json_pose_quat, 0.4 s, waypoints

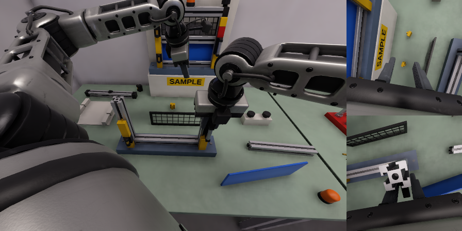R 367 152 180, 15 14 -98, 66 -75 0, 26. L 487 340 245, 41 0 -91, -73 -60 -33, 41. Base. Head 42 45. Camera 100 55 478, 52 48 -71, 67 -74 0
{"right": {"position": [0.367, 0.152, 0.180], "rotation": [0.037, -0.932, -0.349, -0.097], "gripper": 0.026}, "left": {"position": [0.487, 0.340, 0.245], "rotation": [0.093, -0.874, 0.438, -0.186], "gripper": 0.041}, "base": [0.000, 0.000, 0.000], "head": [0.740, 0.785]}

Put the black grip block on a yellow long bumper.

{"right": {"position": [0.366, 0.152, 0.155], "rotation": [0.036, -0.931, -0.349, -0.096], "gripper": 0.025}}
